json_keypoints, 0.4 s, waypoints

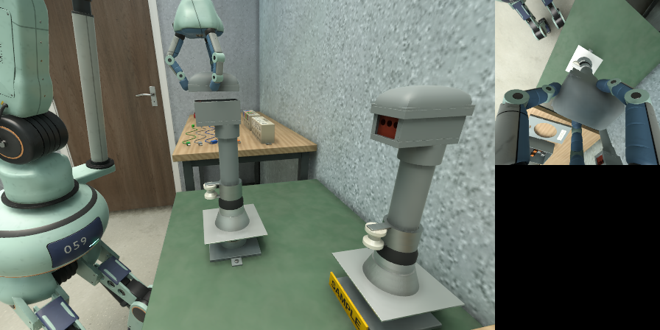R 414 129 411, 0 0 -100, 83 56 0, 62, tips 0 -36 145, 37 19 146, -36 19 146. Base. Camera 703 -310 418, -38 86 -35, 92 40 -2
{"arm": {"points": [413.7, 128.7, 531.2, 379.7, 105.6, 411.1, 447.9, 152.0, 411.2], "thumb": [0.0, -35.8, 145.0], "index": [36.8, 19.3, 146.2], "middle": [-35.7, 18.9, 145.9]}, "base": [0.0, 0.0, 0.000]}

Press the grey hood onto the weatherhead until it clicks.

{"arm": {"points": [417.7, 124.1, 519.5, 390.0, 104.5, 399.5, 446.4, 142.4, 399.5], "thumb": [0.0, -11.4, 136.0], "index": [-11.1, 1.0, 121.2], "middle": [11.4, 1.9, 120.9]}, "base": [-0.2, 0.0, 0.000]}
